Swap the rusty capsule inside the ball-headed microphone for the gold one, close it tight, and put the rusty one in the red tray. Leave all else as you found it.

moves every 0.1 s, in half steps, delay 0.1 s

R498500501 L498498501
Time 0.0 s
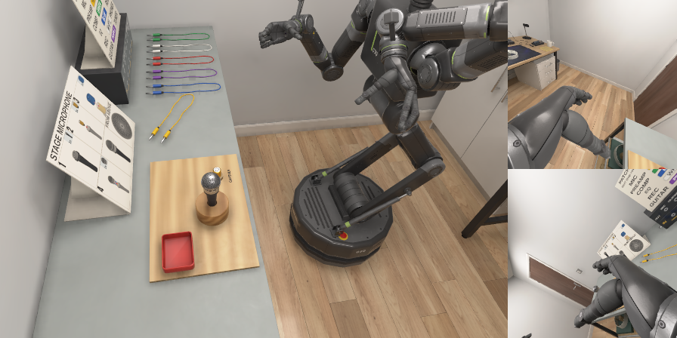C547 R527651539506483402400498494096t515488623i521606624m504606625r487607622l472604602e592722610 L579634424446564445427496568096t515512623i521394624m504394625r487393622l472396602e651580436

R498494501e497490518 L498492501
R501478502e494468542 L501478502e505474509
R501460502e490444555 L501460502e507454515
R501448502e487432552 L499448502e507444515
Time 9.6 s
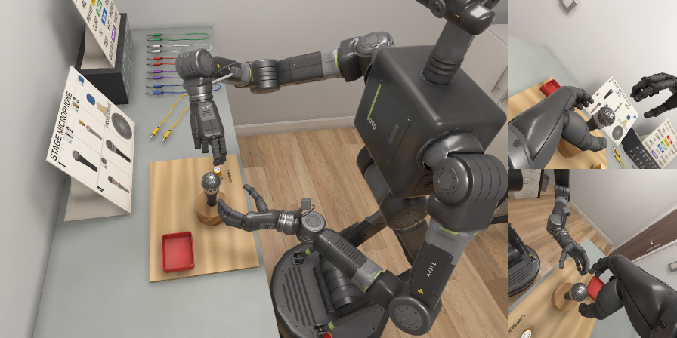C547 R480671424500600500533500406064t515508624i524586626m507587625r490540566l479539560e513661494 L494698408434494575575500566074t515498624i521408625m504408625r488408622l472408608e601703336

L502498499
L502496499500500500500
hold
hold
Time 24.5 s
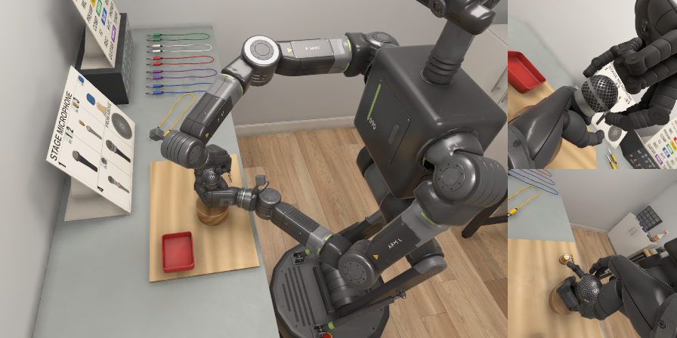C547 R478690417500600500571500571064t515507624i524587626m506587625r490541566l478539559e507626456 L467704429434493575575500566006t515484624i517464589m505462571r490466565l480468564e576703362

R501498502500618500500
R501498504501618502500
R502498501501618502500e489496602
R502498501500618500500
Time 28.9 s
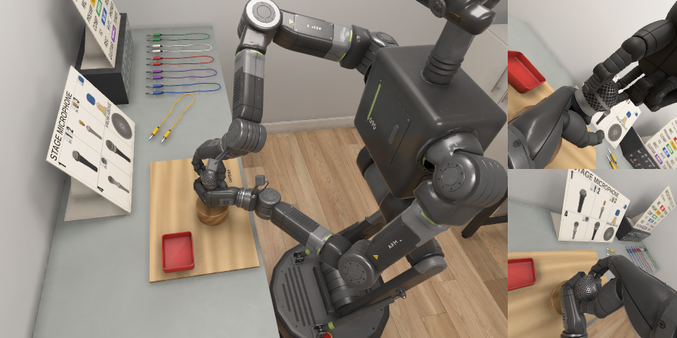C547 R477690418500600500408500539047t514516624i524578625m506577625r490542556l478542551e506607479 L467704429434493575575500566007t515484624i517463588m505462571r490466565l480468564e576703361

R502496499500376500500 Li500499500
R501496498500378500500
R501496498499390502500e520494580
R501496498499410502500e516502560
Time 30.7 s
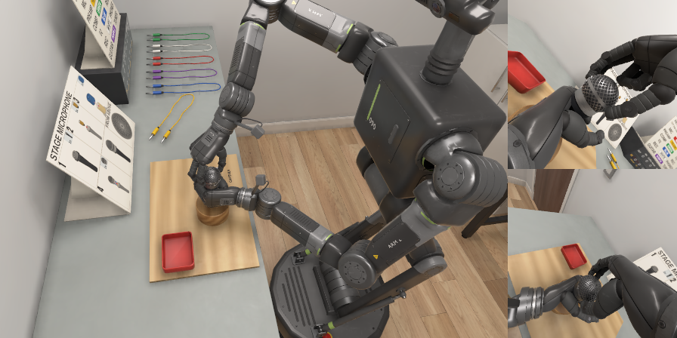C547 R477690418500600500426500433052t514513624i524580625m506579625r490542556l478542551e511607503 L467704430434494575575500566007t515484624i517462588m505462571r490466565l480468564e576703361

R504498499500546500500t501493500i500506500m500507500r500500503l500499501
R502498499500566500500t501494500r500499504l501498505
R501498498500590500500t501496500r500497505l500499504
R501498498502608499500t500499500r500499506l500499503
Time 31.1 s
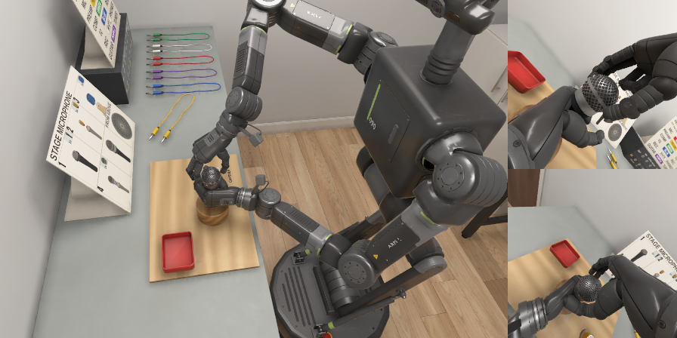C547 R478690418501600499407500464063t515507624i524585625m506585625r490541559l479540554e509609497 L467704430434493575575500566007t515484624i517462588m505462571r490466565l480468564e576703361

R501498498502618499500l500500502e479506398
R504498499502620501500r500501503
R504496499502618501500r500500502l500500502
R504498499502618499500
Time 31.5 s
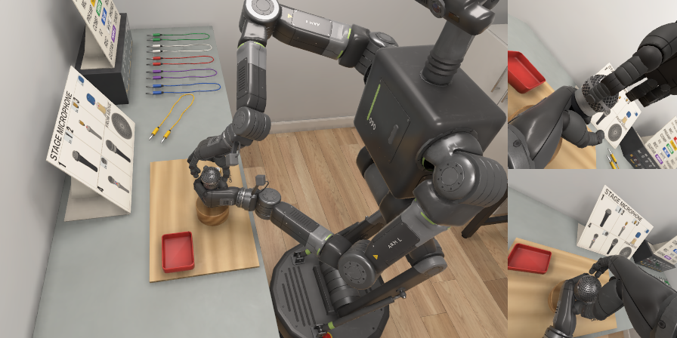C547 R477690418500600499409500542064t515507624i524586625m506586625r490541564l478540557e506611478 L467704430434493575575500566007t515484624i517462588m505462571r490466565l480468564e576703361

R502498499500618500500l500500502
R504498499500618500500l501499502
R504498501502618499500e504530432
R502498499502618499500e509520441
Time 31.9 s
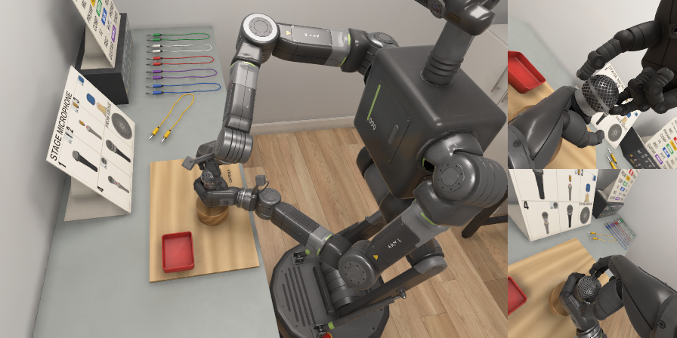C547 R478690418500600500479500598064t515507624i524586625m506586625r490540566l479539559e506618463 L467704430434493575575500566007t515484624i517462588m505462571r490466565l480468564e576703361

R502498499500618500500
R502498501500618500500e507520462
R502498501500616500500
R500496500501618502500
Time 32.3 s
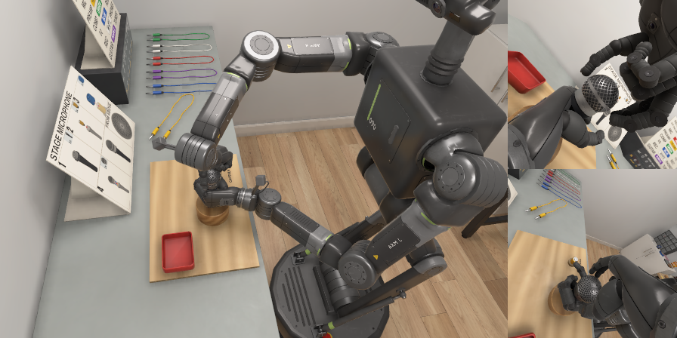C547 R478690418500600500548500588064t515507624i524586625m506586625r490540566l479539559e507622456 L467704429434493575575500566007t515484624i517462588m505462571r490466565l480468564e576703361

R502500501500618500500
R501498502500618500500
R501498502500616500500
R502498501501618502500
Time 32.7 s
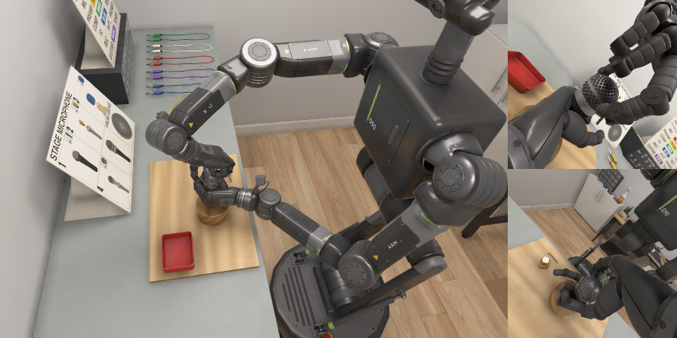C547 R478690418500600500597500525064t515507624i524586625m506586625r490540566l479539559e505627463 L467704429434493575575500566007t515484624i517462588m505462571r490466565l480468564e576703361

R503498503501618502500
R502496501499620502500
R502496501498618501500
R504496501498616501500
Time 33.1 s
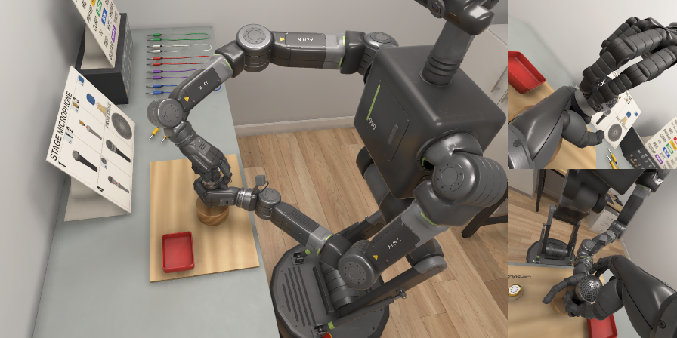C547 R477690418500600501585501447064t515507624i524586625m506586625r490540566l479539559e504626486 L467704430434493575575500566007t515484624i517462588m505462571r490466565l480468564e576703361

R504496499498602501500
R504496499499588502500
R503498497499568502500
R503496497498548501500
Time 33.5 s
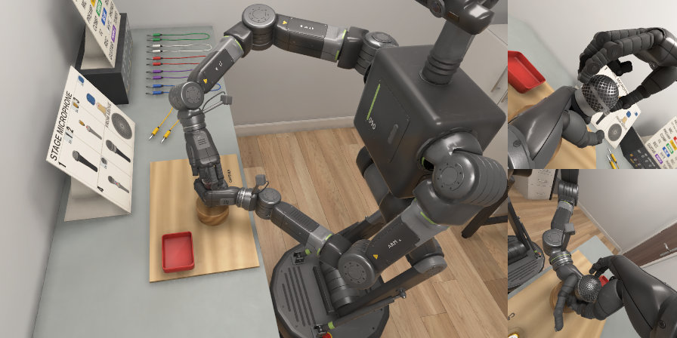C547 R477690418500600501532501405064t515507624i524586625m506586625r490540566l479539559e508621502 L467704430434493575575500566007t515484624i517462588m505462571r490466565l480468564e576703361

R503498497498526501500
R504498499
hold
hold
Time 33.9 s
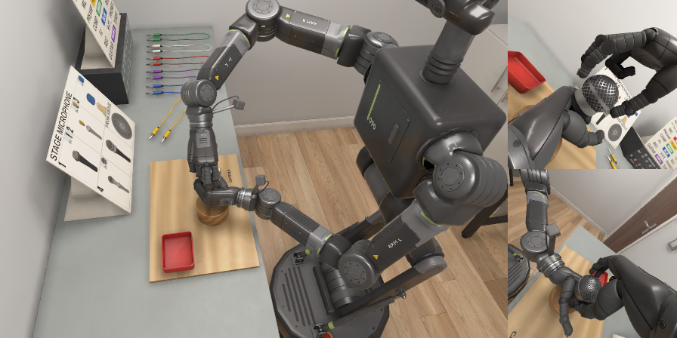C547 R478690418500600500516500401064t515507624i524586625m506586625r490540566l479539559e509620504 L467704430434493575575500566007t515484624i517462588m505462571r490466565l480468564e576703361

Rt500504500i500497500m500497500
R504498499502498499500t500506500i500495500m500495500
R502498499502496499500t500506500i500495500
R501498498500494500500t500505500i500495500m500495500
R501498498500492500500t500505500i500495500m500495500
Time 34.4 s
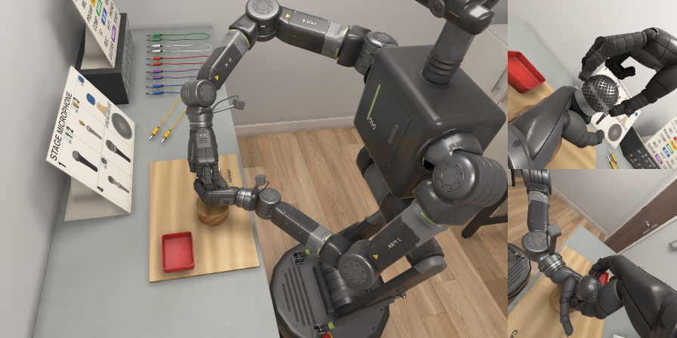C547 R478690418500600500518500402053t515513624i524581625m506581625r490540566l479539559e509620504 L467704430434493575575500566007t515484624i517462588m505462571r490466565l480468564e576703361

R504498499500490500500i500495500m500495500
R504496499500486500500t500500501i500499500m501500500
R504496499500482500500t500508499i499497499m500497499l500501499
R502498499501468502500t501517497i499493499m500493498r500500497l500500498
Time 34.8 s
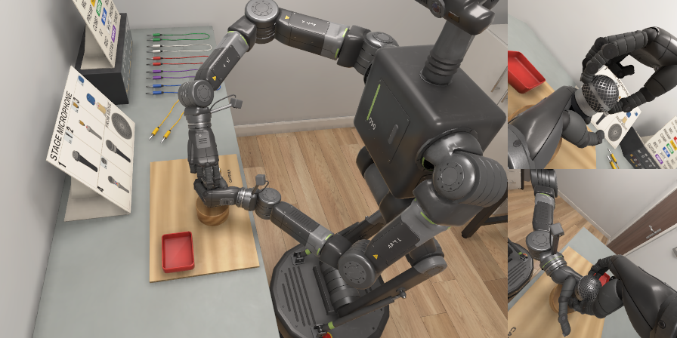C547 R478690418501600500526500403051t515513625i524579625m506579625r490540566l479539559e508621502 L467704430434493575575500566007t515484624i517462588m505462571r490466565l480468564e576703362

R502498499501454502500t501523496i499490499m500490498l501500497
R501498498500436500500t500520496i499489499l501500497
R501498498500418500500t500521496i499487498m500488497r500500497
R503498497500398500500l500500498
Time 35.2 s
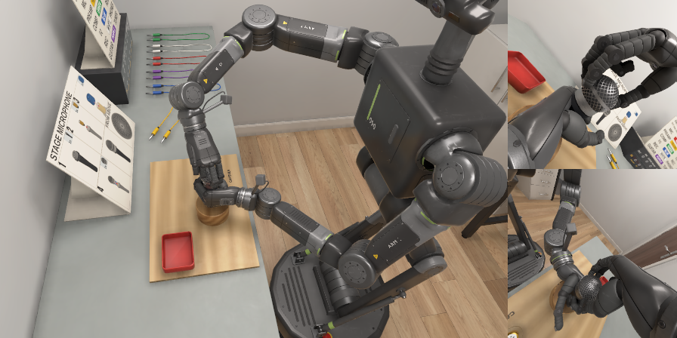C547 R477690418500600500558500418047t516517624i524579625m506579625r491540563l479539556e506626493 L467704430434493575575500566007t515484624i517462588m505462571r490466565l480468564e576703362

R503498497501384502500r499500497l500500498
R503498497502376501500i499488499r499500497l500500498
R504496499502374501500
R504496499502376499500m500489498r500501497l500501498
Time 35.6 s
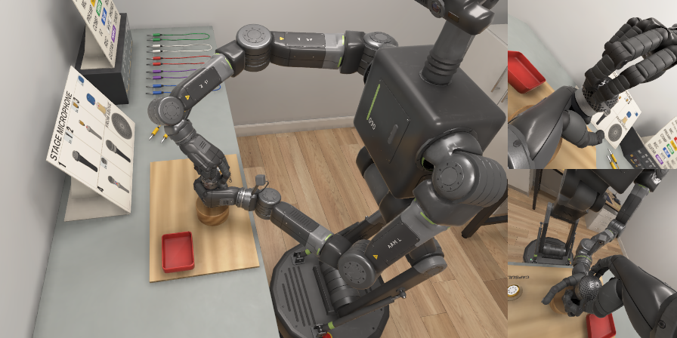C547 R477690418500600499599500484047t516516624i524578625m506579625r490540559l479539554e504628470 L467704430434493575575500566007t515484624i517462588m505462571r490466565l480468564e576703361

R504496499502374499500
R504498501502376501500e512476436
R502498501501374502500i499489498r500501499l500501499
R501496502501374502500
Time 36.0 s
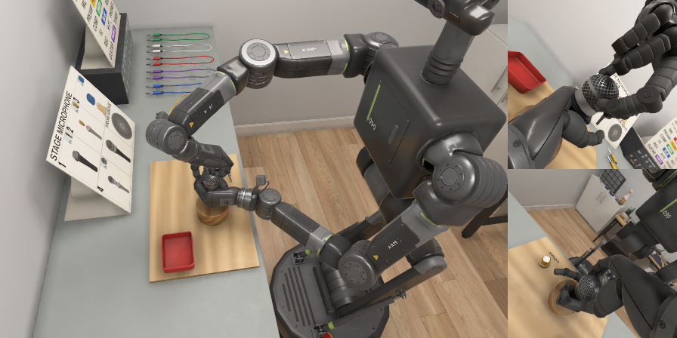C547 R478690418500600499569500572047t516516624i524577626m506578625r490541557l478540552e506624457 L467704429434493575575500566007t515484624i517462588m505462571r490466565l480468564e576703362

R501498502501376502500
R502498501502376501500r500501499l500501499
R502498501502376499500
R502496501502376499500
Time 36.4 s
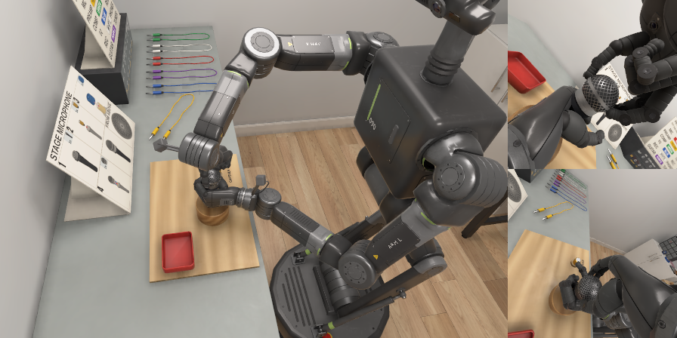C547 R478690418500600500490500599047t516516624i524577625m506578625r490542556l478542551e506616460 L467704430434493575575500566007t515484624i517462588m505462571r490466565l480468564e576703362

R502496501500378500500
R502498501500376500500
R502498501500376500500e499480594
R502498501500376500500
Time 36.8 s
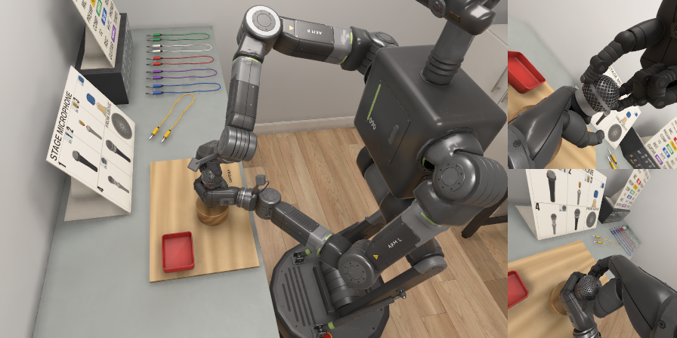C547 R478690418500600500425500566047t516516624i524577625m506578625r490542556l478542551e506609474 L467704430434493575575500566007t515484624i517462588m505462571r490466565l480468564e576703362

R501498502500376500500
R501496502500376500500
R502496501498378501500
R502498501498392501500
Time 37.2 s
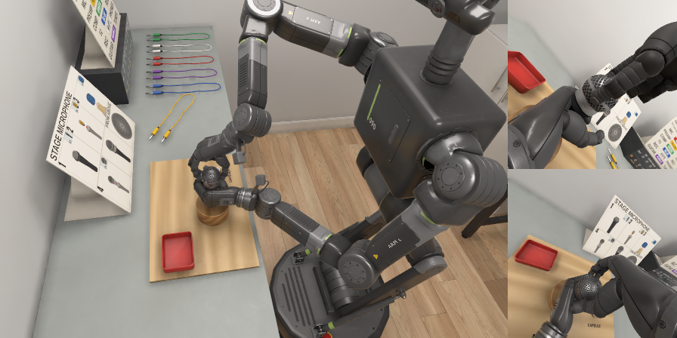C547 R478690418501600501401501486047t516516624i524577625m506578625r490542556l478542551e509607495 L467704430434493575575500566007t515484624i517462588m505462571r490466565l480468564e576703362

R502498501498410501500e520492559
R500498500498434499500
R499498498499452498500e508498520
R499496498500474500500
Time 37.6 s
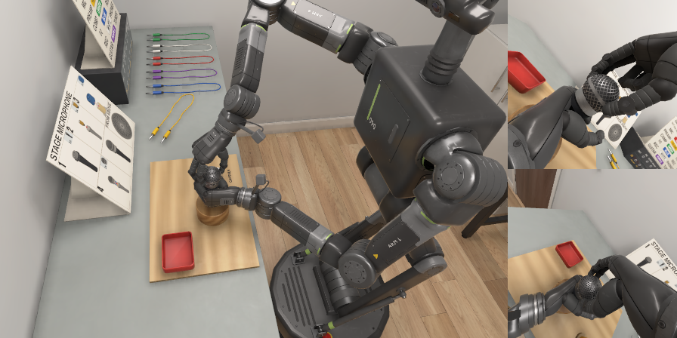C547 R478690418500600500425500434047t516516624i524578625m506578625r490542556l478542551e511606503 L467704430434494575575500566007t515484624i517462588m505462571r490466565l480468564e576703362

hold
hold
hold
R502498499499502498500t499511499i500495500m500494499
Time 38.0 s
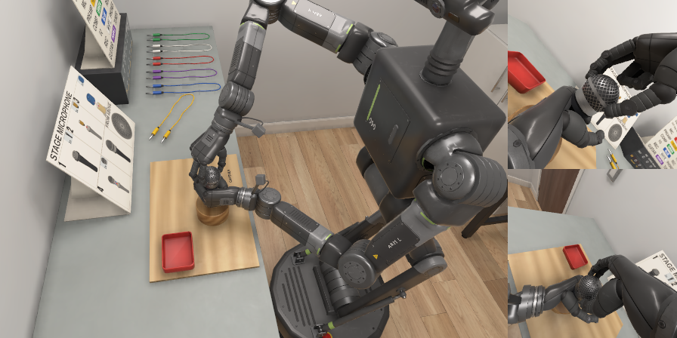C547 R478690418500600500430500429047t516516624i524578625m506578625r490542556l478542551e512607504 L467704430434494575575500566007t515484624i517462588m505462571r490466565l480468564e576703362

R501498498499504498500t500501500i500500501m500499500
R501498498500508500500t500499500i500501500m500501500
R501498498500512500500t500499500i500502500m500502500
R503498497500518500500t500498500m500502500
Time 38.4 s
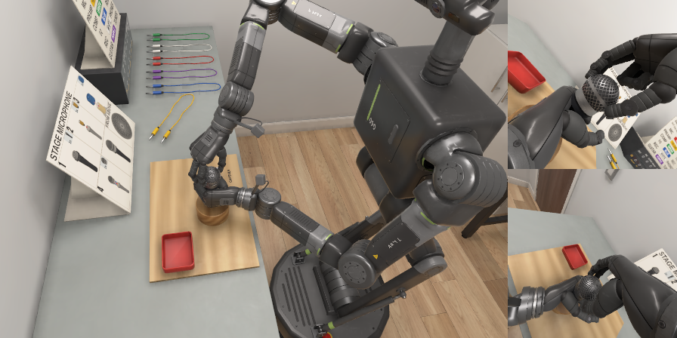C547 R478690418500600500427500431051t515514624i524579626m507580626r490542556l478542551e511607504 L467704430434494575575500566007t515484624i517462588m505462571r490466565l480468563e576703361

R504498499500528500500t500498500i500503500m500503500
R504498499501546502500t500493500i499507500m500506500r500500503l500499503
R501498498500566500500t500494500i499506500r500499503
R503498497500592500500t500496500r500498507l501498506
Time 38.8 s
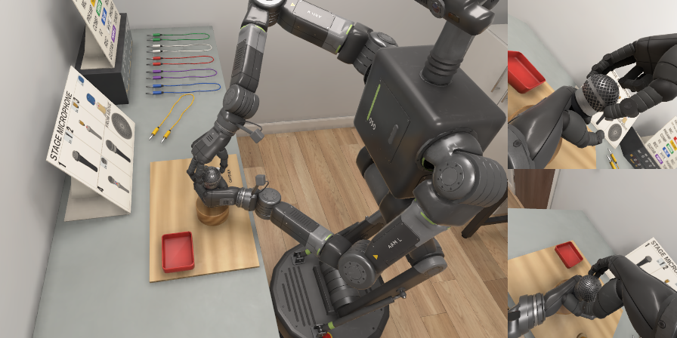C547 R478690418500600500413500451060t515510625i524584626m507584626r490542557l478541552e510609501 L467704430434493575575500566007t515484624i517462588m505462571r490466565l480468564e576703361

R501496498502612499500l500499504e477506409
R503498497502620501500l500500503
R503498497502624501500r500500502l500500502
R504498499500626500500r500500502
